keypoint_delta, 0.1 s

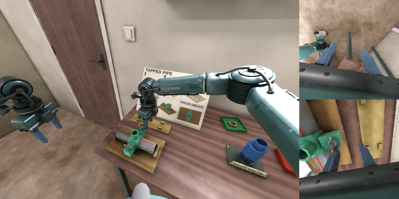R -7 414 378, 1 100 0, 41 -1 91, 45. L -400 364 280, 0 100 -1, 9 1 100, 60. Base. Camera 501, 0 58 82, 100 0 0

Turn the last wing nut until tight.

R481501486500500494504500502 L500500500 B500500500
